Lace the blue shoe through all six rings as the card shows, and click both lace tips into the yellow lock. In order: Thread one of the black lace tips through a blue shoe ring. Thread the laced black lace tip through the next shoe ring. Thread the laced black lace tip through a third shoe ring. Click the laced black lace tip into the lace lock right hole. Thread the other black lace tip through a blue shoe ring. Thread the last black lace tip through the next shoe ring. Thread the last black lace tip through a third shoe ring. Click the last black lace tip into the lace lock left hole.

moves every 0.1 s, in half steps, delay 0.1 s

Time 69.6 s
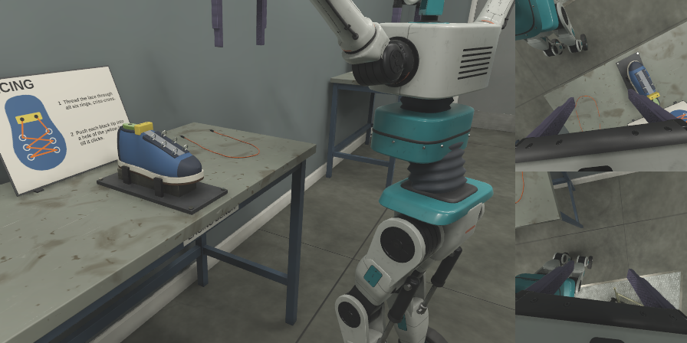C522 R632522622500600500576500565128e701469595 L489518524500600500424500435128e516472457

hold
B500500502
B500500507
B500500514
B500500521
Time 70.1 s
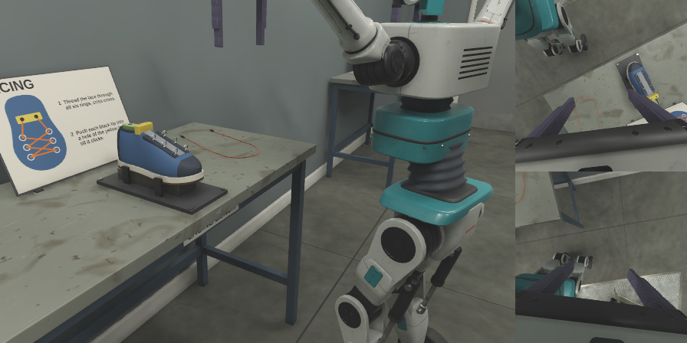C522 R631522623500600500575501566128e700469596 L489518522500600500425500434128e517472457

L500500498 B500500527
R498500500 B500500534
B500500540
B500500546
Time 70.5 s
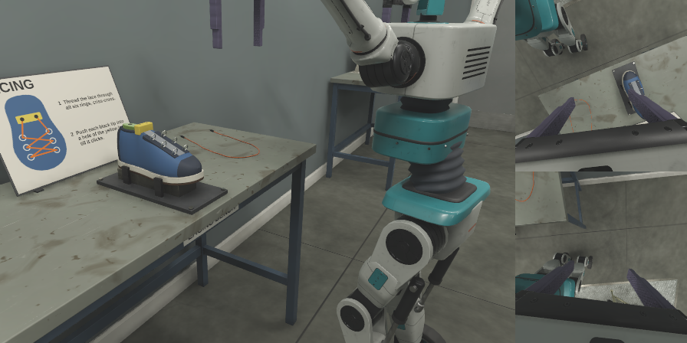C522 R620522623500600499569500572128e693469602 L488518510500600500431500428128e522472448

B500500552
L500500498 B500500558
B500500563
B500500567
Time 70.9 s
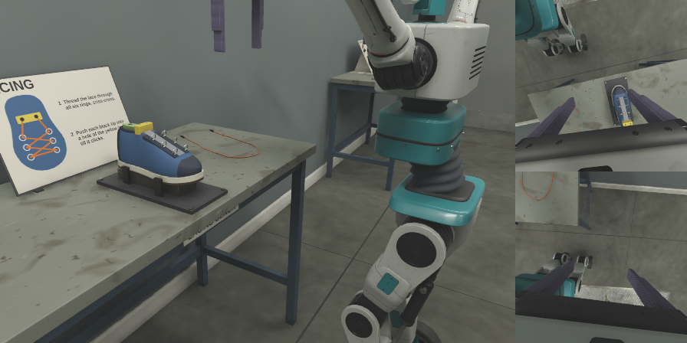C522 R602522621500600499556500583128e677469612 L490518488500600500444500417128e532472433

B500500570
B500500574
R498500500 B500500577
L500500498 B500500580
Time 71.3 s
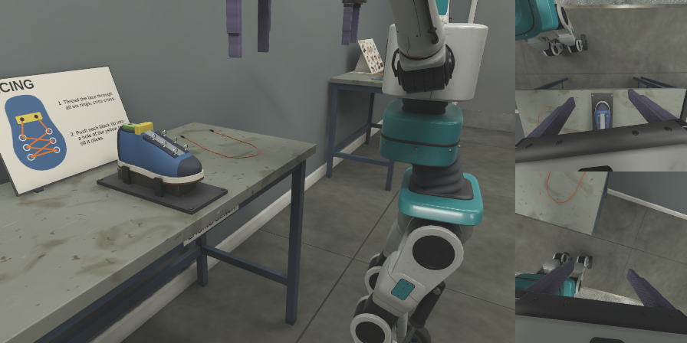C522 R578522614500600499537500593128e655469621 L498518459500600500463500407128e551472416

B500500582
B500500583
B500500584
B500500584
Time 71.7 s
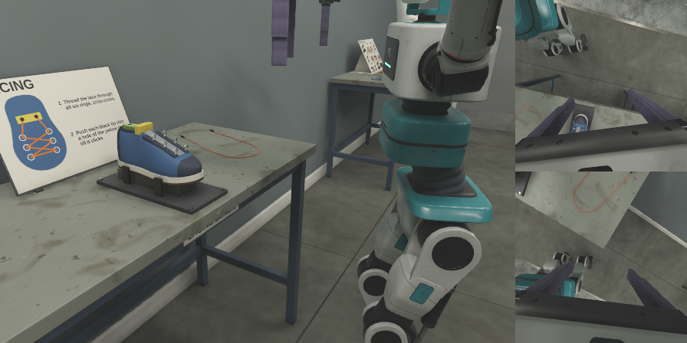C522 R554522599500600500513500599128e626469625 L514518430500600500487500401128e576472401

B500500584
B500500583
B500500581
B500500579
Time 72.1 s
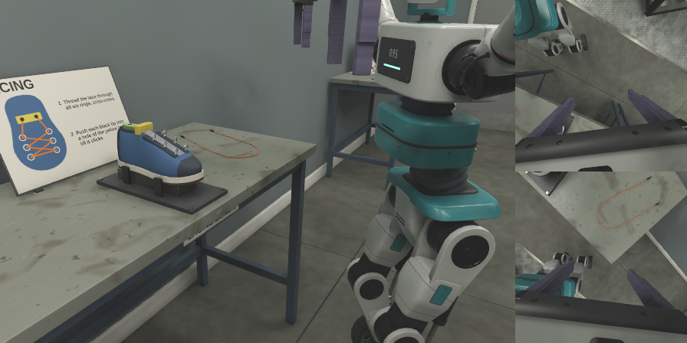C522 R533522579501600500487500599128e597469622 L538518405500600500513500401128e606472393

B500500576
B500500573
B500500570
B500500566
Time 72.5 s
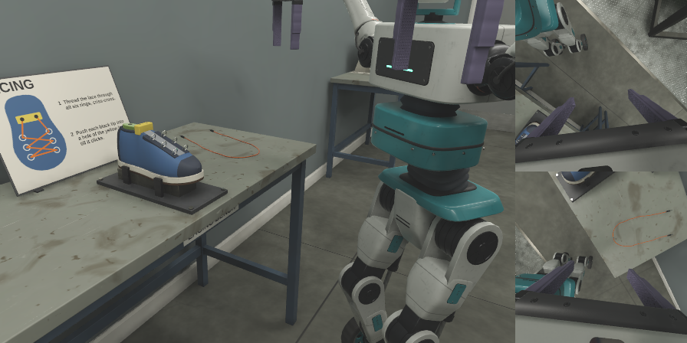C522 R520522557501600500465500594128e571469613 L564518389500600500535500406128e633472392

B500500561
R501500502 L498500501 B500500555
B500500550
B500500545
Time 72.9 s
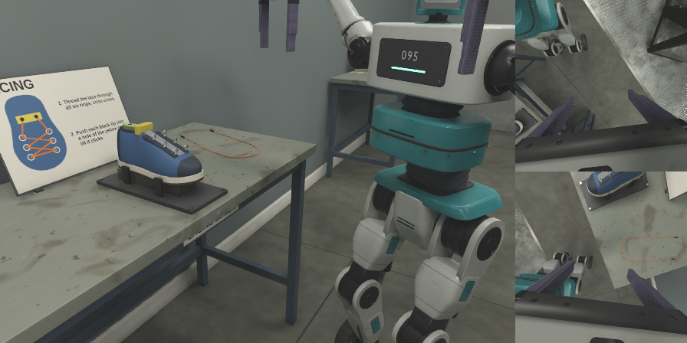C522 R513522538501600500449500586128e553469602 L587518380500600500551500414128e655472396

B500500539
B500500532
B500500525
R501500502 L498500501 B500500518
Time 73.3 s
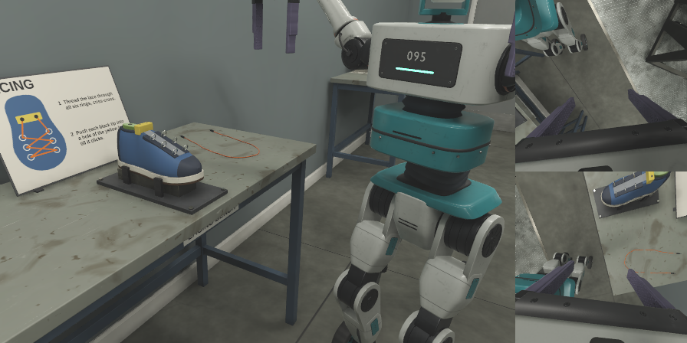C522 R511522526500600500439500580128e543469593 L602518377500600500560500420128e669472401

B500500512
R500500502 L498500500
B505500501
B514500500
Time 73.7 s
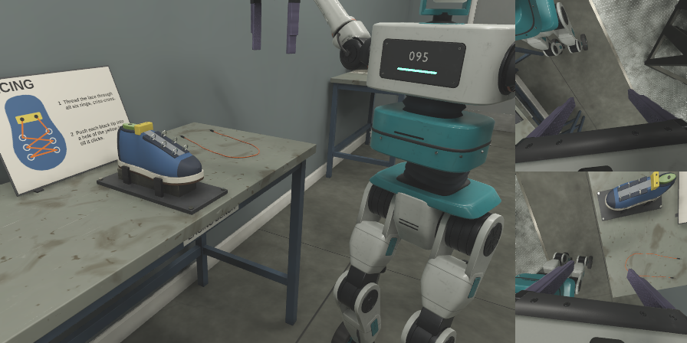C522 R511522523500600500437500578128e539469590 L605518377500600500563500422128e673472403

B525500500
B535500500
B544500500
B552500501
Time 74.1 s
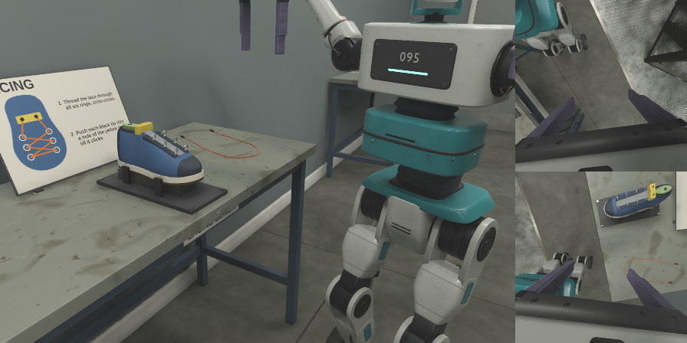C522 R501522515500600500437500578128e532469584 L596518369500600500563500422128e665472397

B558500501
B563500500
B566500500
B567500501
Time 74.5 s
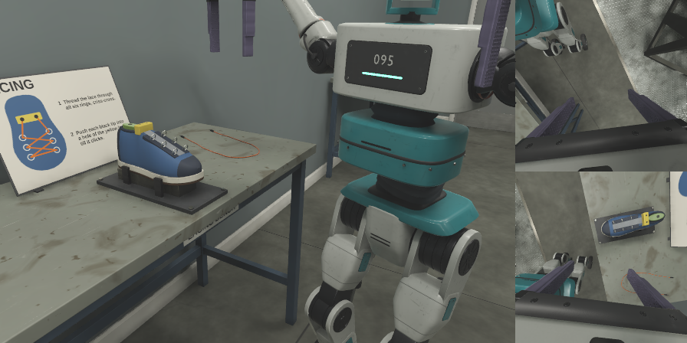C522 R481522499500600500437500578128e513469569 L576518353500600500563500422128e646472381

B566500501
B564500500
B560500500
B554500500
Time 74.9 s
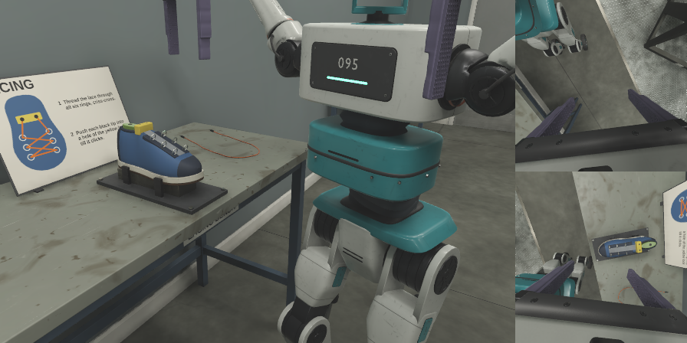C522 R458522480501600500437500578128e490469550 L553518335500600500563500422128e623472363

B546500500
B538500500
B529500501
B518500501
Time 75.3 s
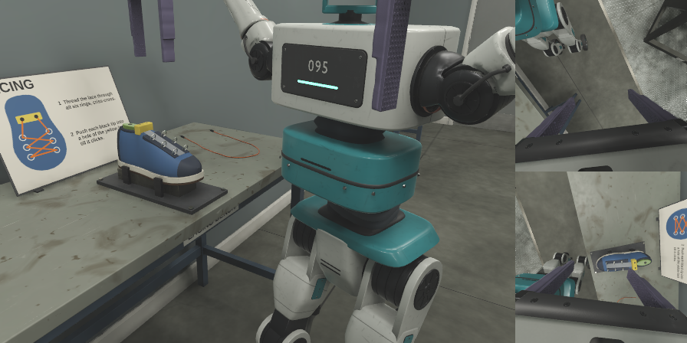C522 R443522468501600500437500578128e473469537 L538519322500600500563500422128e607472350

B508500500
B501500496
B499500489
B500500480
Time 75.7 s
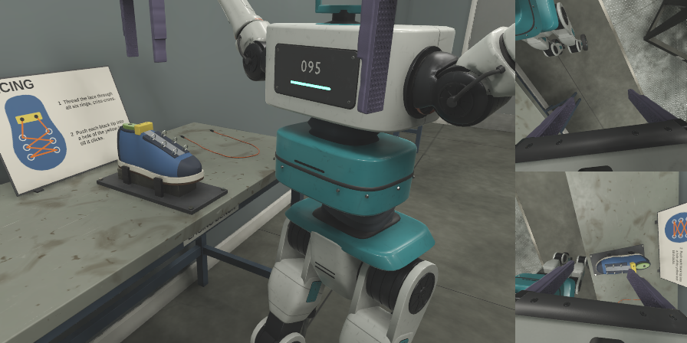C522 R441522467500600500437500578128e470469534 L535518321500600500562500422128e603472347

L496500501 B501500472
B500500464
R501500502 B500500457
B500500450
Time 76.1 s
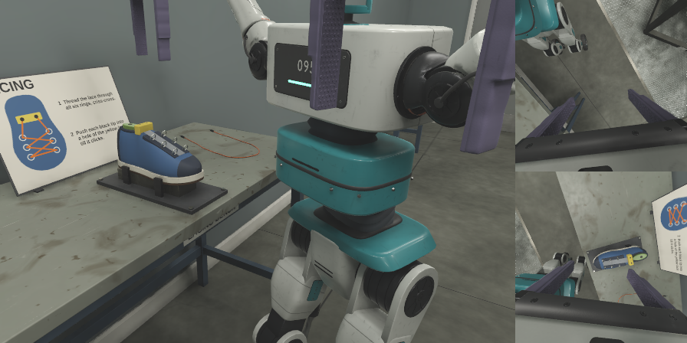C522 R443522477500600500445500583128e477469541 L523518323500600500555500416128e594472343

B501500443
R498500501 L497500499 B500500437
B500500432
R501500502 B500500428
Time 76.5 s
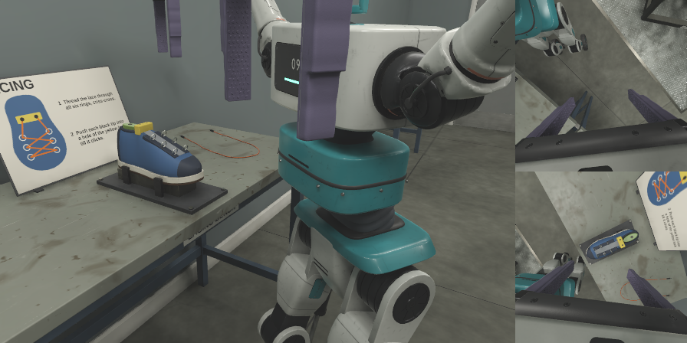C522 R449522497500600500461501592128e492469553 L500518330500600500539500408128e575471338

B500500424
B500500421
R501500502 B500500419
B500500418
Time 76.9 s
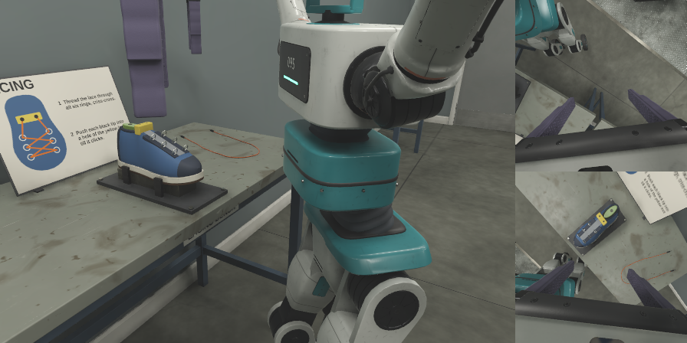C522 R462522520500600499483501599128e517469564 L472518346500600500517500401128e547471336

L499500501 B500500418
B500500419
B500500420
B500500422
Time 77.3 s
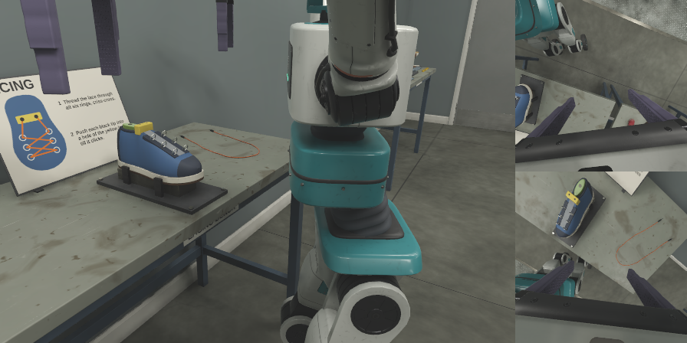C522 R481522541500600499508501600128e545469570 L448518370500600500492500400128e518471341

B500500425
B500500430
L501500498 B500500435
B500500440
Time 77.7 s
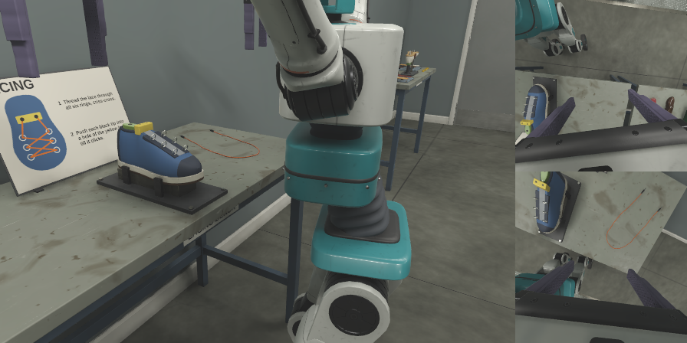C522 R502522555500600499530501595128e572469569 L432518395500600500470500405128e494471352

R498500499 B500500446
B500500453
L500502498 B500500461
B500500469
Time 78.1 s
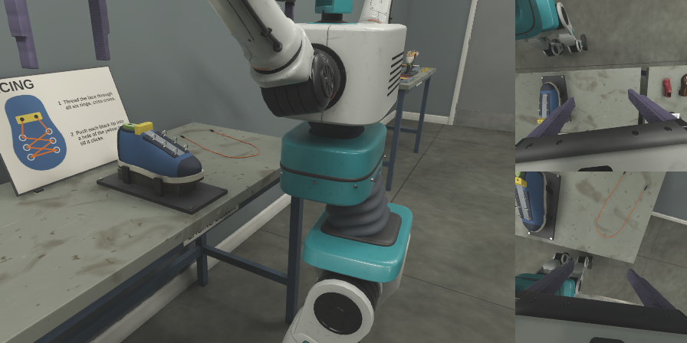C522 R518522561500600499544501590128e590469564 L424518415500600500455500411128e478471363

L500500498 B500500476
B500500484
R498500498 L500500498
hold
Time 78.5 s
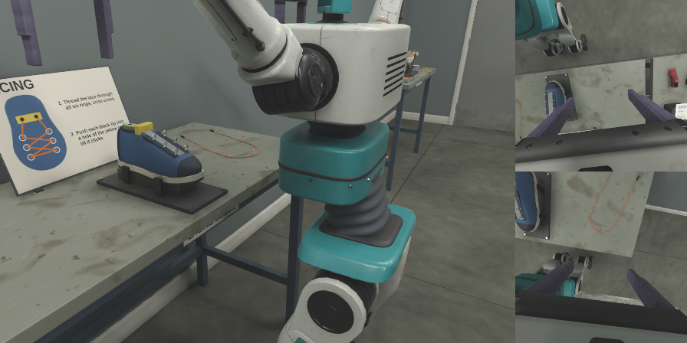C522 R525522563500600499550501587128e598469561 L422518423500600500450500414128e471472369

hold
hold
R500500502
hold
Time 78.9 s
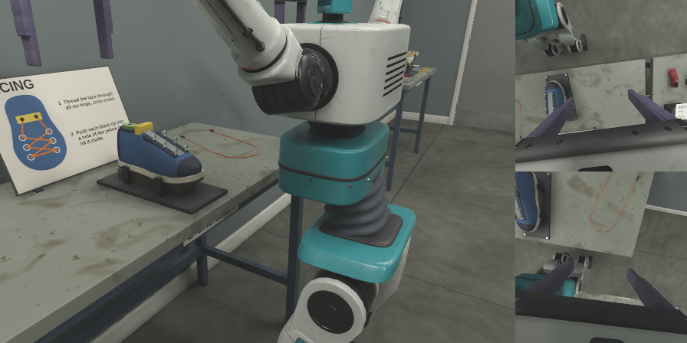C522 R525522563500600500550500587128e598469561 L422518422500600500450500413128e471472369

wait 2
E487499
E460496
E426492
E395489
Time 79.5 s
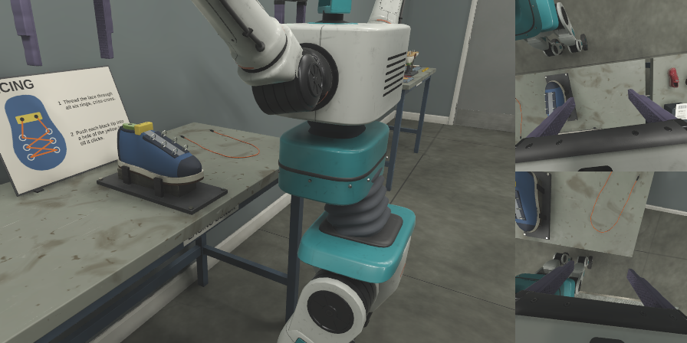C522 R525522563500600500550500587128e598469561 L422518422500600500450500413128e471472369

E376487
E373487
E386488
E415491
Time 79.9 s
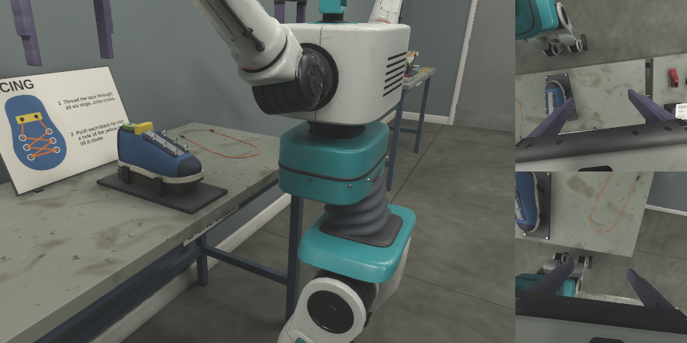C522 R525522563500600500550500587128e598469561 L422518422500600500450500413128e471472369

E450495
hold
hold
hold
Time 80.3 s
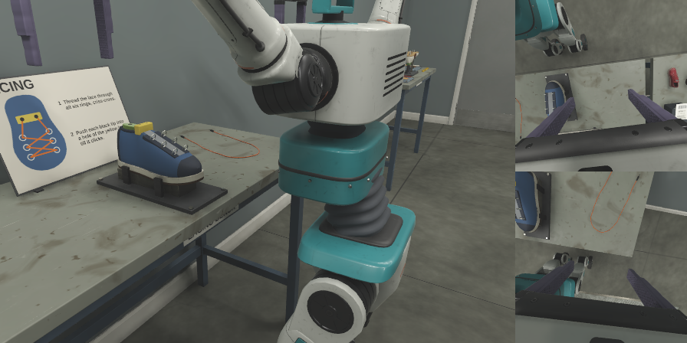C522 R525522563500600500550500587128e598469561 L422518422500600500450500413128e471472369

hold
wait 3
R501500504498502501500
R503500516497506505500
R506500529495512510500
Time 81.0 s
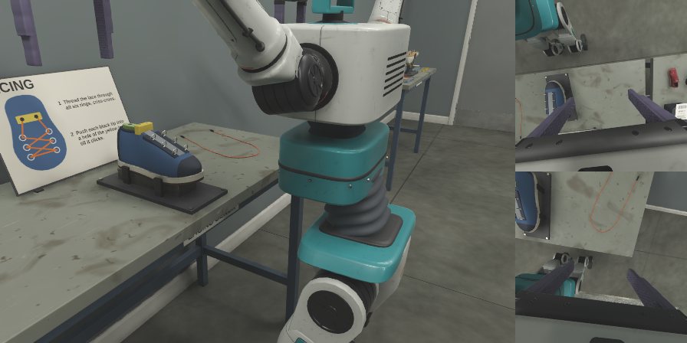C522 R525522563500600499550501586128e598469561 L422518422500600500450500413128e471472369

R510500539491518513500e530526511
R513504549487522516500e537536513
R514512559486524520500e543550519
R515522566481528521500e542562524
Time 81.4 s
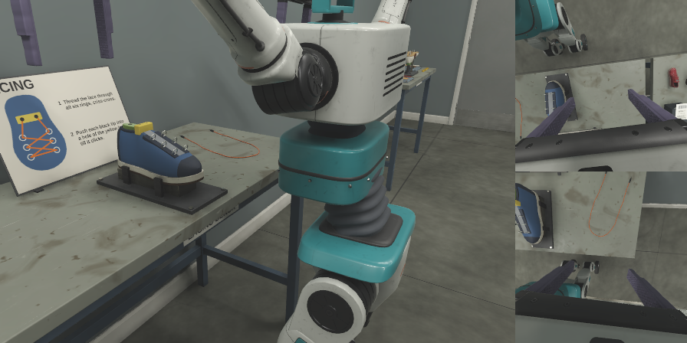C522 R527522571490599493560512579128e605476564 L422518422500600500450500413128e471472369

R516532571479530521500e539570527
R513544570476528521500e533580529
R507558566474526519500
R497572558472524516500
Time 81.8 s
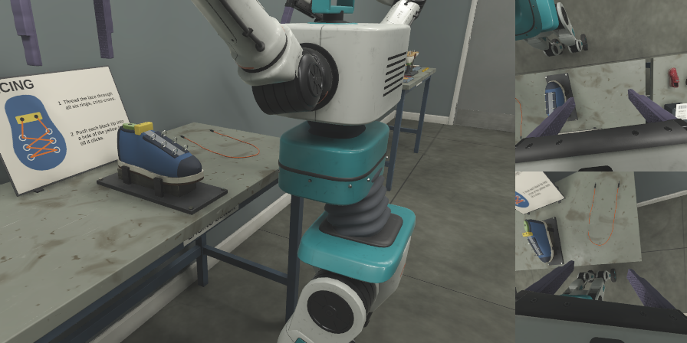C522 R529529586471594481571535561128e613491570 L422518422500600500450500413128e471472369

R484584548471522512500e499594535
R470592536471518509500e486596536
R456594522472512508500e470590536
R444594509476506502500
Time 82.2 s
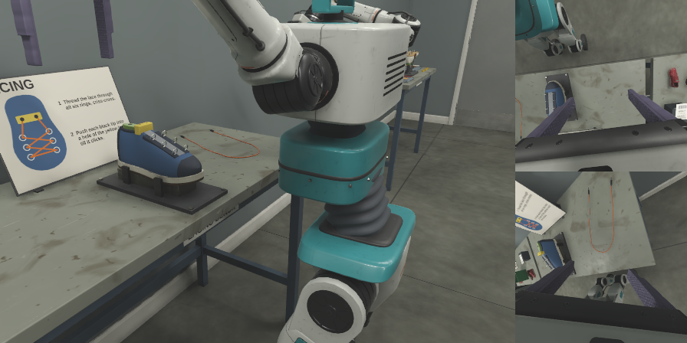C522 R526546597457583466575554538128e613512578 L422518422500600500450500413128e471471369

R436590497479502500500e449574533
R433582487482500497500e444558527
R432572479486496496500e439546524
R434562475490494495500e442534518
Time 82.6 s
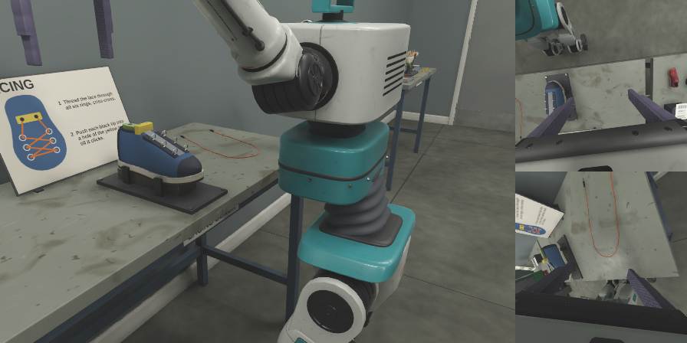C522 R513566597455576453575561527128e602529584 L422518422500600500450500413128e471471369

R442552476495494494500e446526515
R452540478498496494500e454518511
R462530480499496496500e464510507
R471520485500496497500
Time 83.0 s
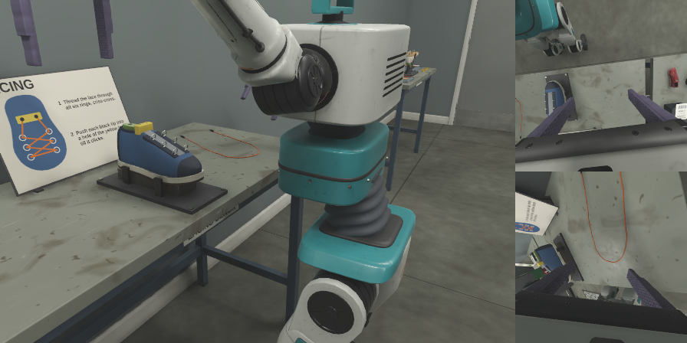C522 R500577591461575446576559527128e590535588 L422518422500600500450500413128e471472369

R483512493
R495506497
R500500500500500500500
hold
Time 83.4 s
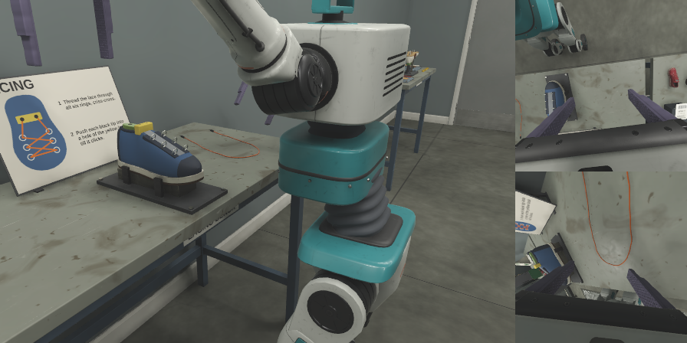C522 R496580589463576446577558528128e586536588 L422518422500600500450500413128e471472369

R500500500
hold
L500500497
L498500491503500500500
L496500483506502500500e507506483
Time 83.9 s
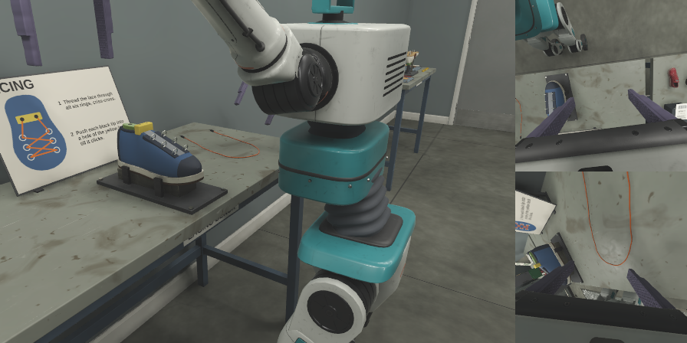C522 R496580589463575446577558528128e586536588 L422518422500600500450500413128e471472369

L492502472506504500500e512508477
L490504464508504501500e514514470
L488508455511506501500e517524462
L488512450515508503500e519530455
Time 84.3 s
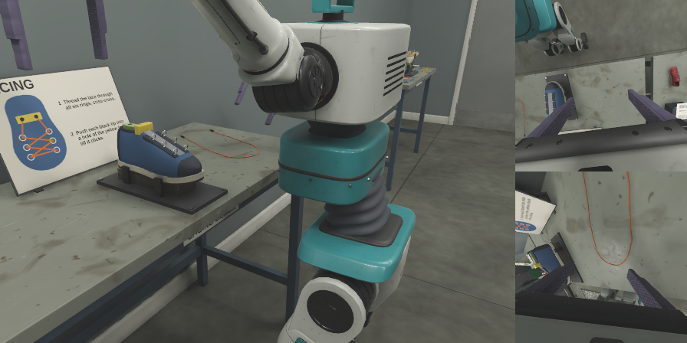C522 R496580589463575446577558528128e586536588 L421519417500600505448504415128e473474364

L490518445517510501500e521536450
L490526445520512501500e519544449
L488534450521516503500e516554449
L490544458521522503500e512560453
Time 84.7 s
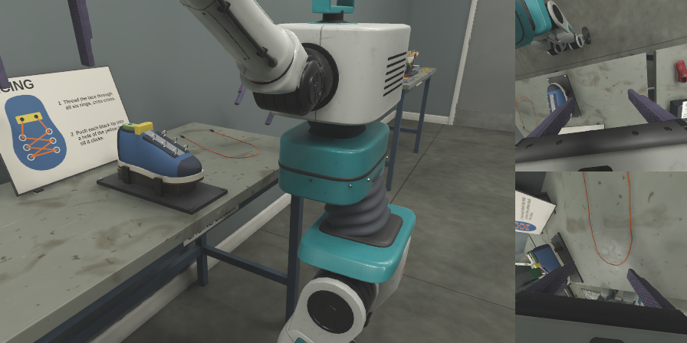C522 R496580589463575446577558528128e586536588 L419523405499598519442515420128e477482353

L491552468524526503500e509566458
L493560482525530505500e503574463
L494564500526534506500e494578471
L494566518528538508500e486580481
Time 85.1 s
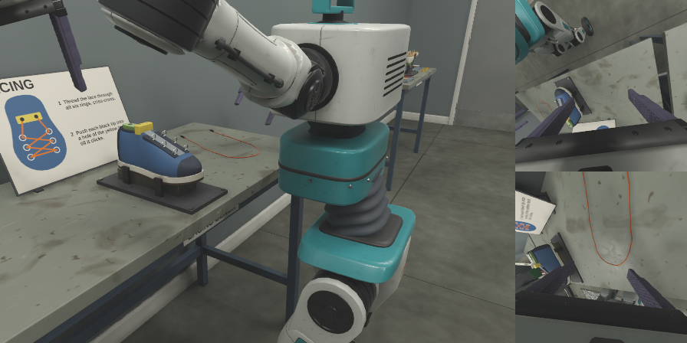C522 R496580589463575446577558528128e586536588 L417534398502593537427527437128e479498343

L493564535526542509500e479578491
L495562552525544513500e472574501
L498556568523548514500e462572511
L503546582523550517500e456566522
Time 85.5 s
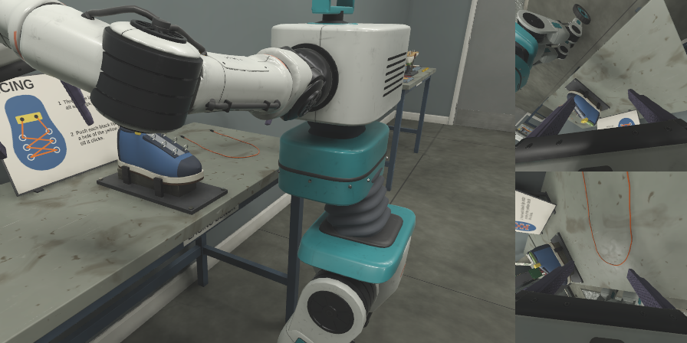C522 R496580589463575446577558528128e586536588 L415548405510584554410530469128e475515341

Re501500502 L506540590521550519500e454556529
L509530593521550521500e452544533
L510520594520550523500e452532539
L515516590515548521500e453522543
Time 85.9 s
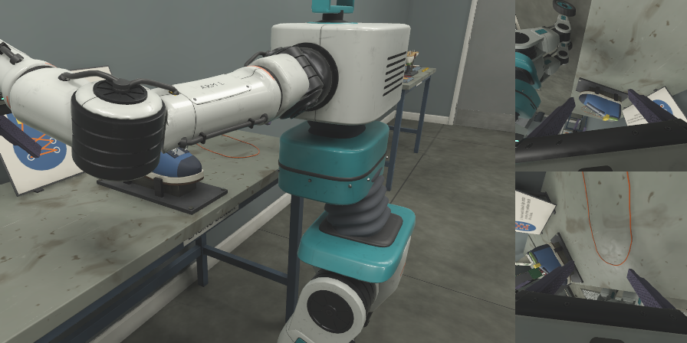C522 R496580589463576446577558528128e586536588 L416556424521576561402518510128e464527347

L516508586514546522500e456512544
R500500500 L518506579513542521500e460506542
L519502568509538519500e468496536
L517500557507532518500e472496535
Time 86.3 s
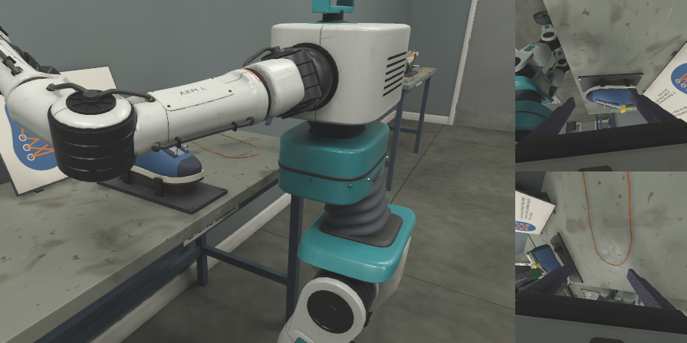C522 R496580589463576446577558528128e586536588 L420559443531574560411500545128e454531357

L515498548506526516500e476498531
L513500536505522512500e483492523
L509500526504516510500e489494515
L504498517502510506500e495494507
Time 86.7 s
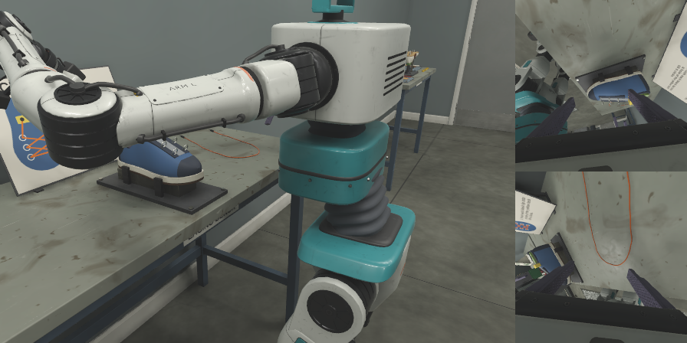C522 R496580589463576446577558528128e586536588 L423559454535576556424488563128e449530364

Le497498505
hold
hold
hold
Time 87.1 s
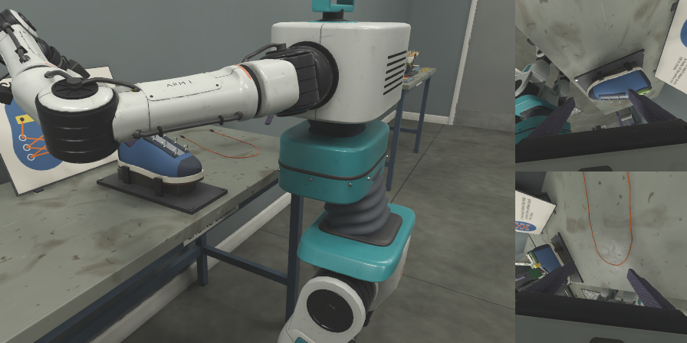C522 R496580589463575446577558528128e586536588 L424559456535576555427486567128e448529365

R500500500500500500460 L501500502501500502460
R497502500502500499460 L502500506500504503460
R492504499504498499460 L505500512501508504460
R480510499507496496460 L509498526502516509460
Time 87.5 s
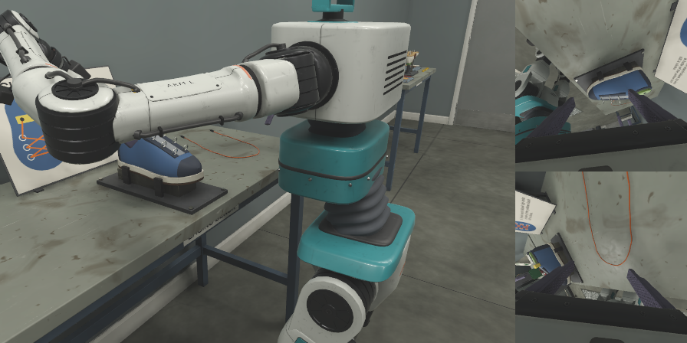C522 R496580589464576446577557529124e585536588 L424559457535576555428485567122e447529365

R472514498513496494460 L516498537503524516460
R463520497518496493460 L519496547503534521460
R458526497522492492477 L523496554502542527467
R448530498525490489500 L525494560500550534500e468486570
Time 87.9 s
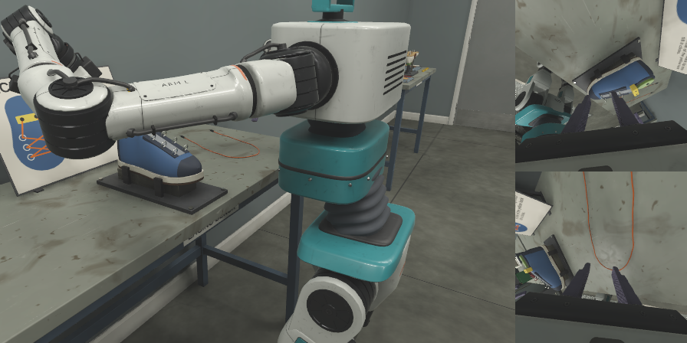C522 R490583588468582452578551536044e579537589 L427559464536579550443476579041e443530372

R439532497529490488500 L527496556497556537500e470480576
R436534497531490487500 L521494548494558539500e476478573
R436534497532488485500 L514494538494556542500
R438536496531488484500 L504494526490554543500
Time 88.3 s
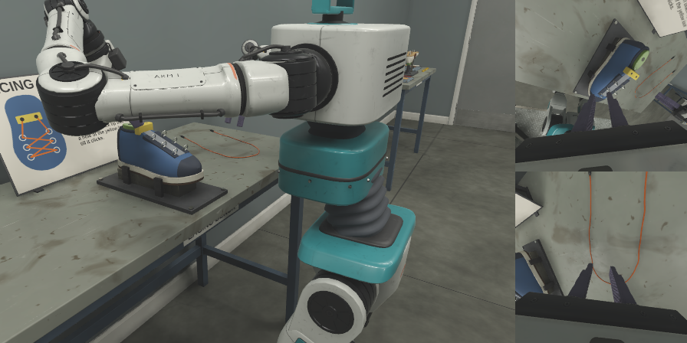C522 R477590588479592468578535551040e563539588 L432557476530589534487468594028e437526388

R438534496529488485500 L492492515484550543500
R444530496525490486500 L483488504483544541500e497458545
R451526498524490488500 L478486496483538536500e502446524
R459522498521492490500 L478486490485530529500e505448512
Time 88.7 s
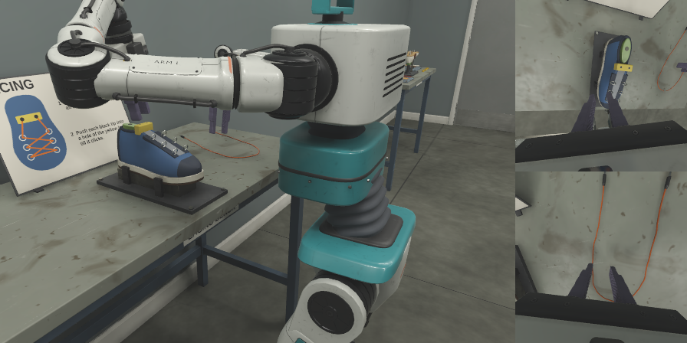C522 R464598586493599487576514563040e543539583 L431556480510598516532482593028e435519401

R469518498515494493500 L478488490488522523500e505460506
R479512500509496495500 L483492493492514515500e505468503
R486508499506498498500 L490496495495508510500e506474498
R494504500504498499500 L495498497e503486497
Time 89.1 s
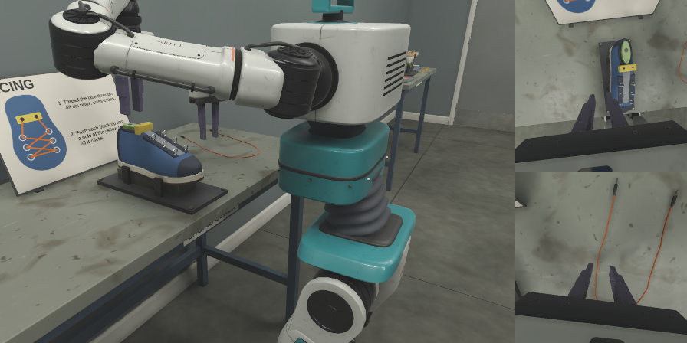C522 R457602586500600498573502568040e532538578 L426553478494600506550498587028e436509403

Le502492499
hold
L500500500500500500500
hold
